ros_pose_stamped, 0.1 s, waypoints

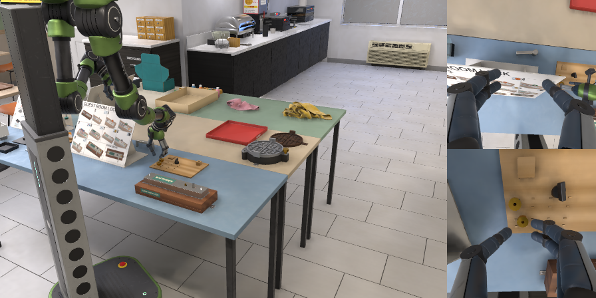R 414 117 70, 0 0 -100, 46 -89 0, 31, tips 0 -25 145, 12 23 147, -12 23 146. L 338 368 329, 35 13 -93, 40 -91 2, 68, tips 0 43 145, 12 -42 147, -12 -42 146. Base. Camera -406 -1579 902, 54 74 -40, 80 -60 -2
right_pose: {position: {x: 0.4139, y: 0.1172, z: 0.0699}, orientation: {x: 0.972, y: 0.236, z: -0.001, w: 0.001}}
right_gripper: {position: 0.0308}
right_thumb: {thumb_x: 0.0000, thumb_y: -0.0246, thumb_z: 0.1453}
right_index: {index_x: 0.0115, index_y: 0.0235, index_z: 0.1466}
right_middle: {middle_x: -0.0115, middle_y: 0.0231, middle_z: 0.1461}
left_pose: {position: {x: 0.3382, y: 0.3678, z: 0.3293}, orientation: {x: -0.960, y: -0.205, z: -0.189, w: 0.028}}
left_gripper: {position: 0.0680}
left_thumb: {thumb_x: 0.0000, thumb_y: 0.0435, thumb_z: 0.1453}
left_index: {index_x: 0.0115, index_y: -0.0415, index_z: 0.1467}
left_middle: {middle_x: -0.0115, middle_y: -0.0417, middle_z: 0.1465}
base: {forward: 0.0000, left: 0.0000, turn_left: 0.000}

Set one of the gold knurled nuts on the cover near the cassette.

right_pose: {position: {x: 0.4141, y: 0.1170, z: 0.0679}, orientation: {x: 0.972, y: 0.236, z: 0.000, w: 0.002}}
right_thumb: {thumb_x: 0.0000, thumb_y: -0.0247, thumb_z: 0.1453}
right_index: {index_x: 0.0115, index_y: 0.0236, index_z: 0.1465}
right_middle: {middle_x: -0.0115, middle_y: 0.0232, middle_z: 0.1460}
left_pose: {position: {x: 0.3377, y: 0.3678, z: 0.3294}, orientation: {x: -0.960, y: -0.205, z: -0.189, w: 0.029}}
left_gripper: {position: 0.0681}
left_thumb: {thumb_x: 0.0000, thumb_y: 0.0442, thumb_z: 0.1453}
left_index: {index_x: 0.0115, index_y: -0.0423, index_z: 0.1466}
base: {forward: 0.0000, left: 0.0002, turn_left: 0.000}
